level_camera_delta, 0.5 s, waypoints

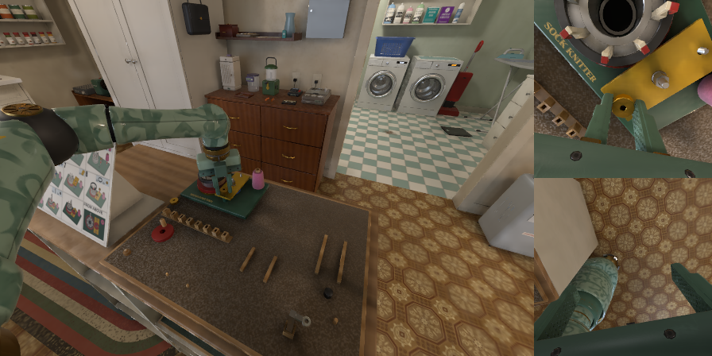R 447 236 23, 0 100 -1, 91 0 -41, 110. L -131 393 462, 0 100 0, 96 0 28, 25. Base. Camera 468, 0 60 80, 100 0 0

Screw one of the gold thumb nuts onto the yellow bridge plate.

R500500500 L500501500500630500475 B500500500
